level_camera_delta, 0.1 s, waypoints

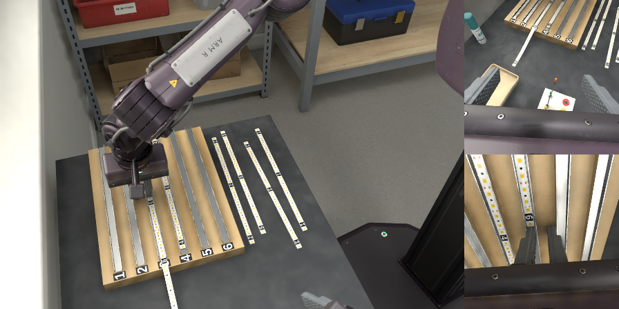R -189 703 546, -7 99 12, -96 -3 -29, 15. L 54 572 220, -52 60 60, 78 5 62, 110. Camera 743, -1 74 68, 100 1 0

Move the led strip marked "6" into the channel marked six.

R497490506500500500500 L500500500500500500500
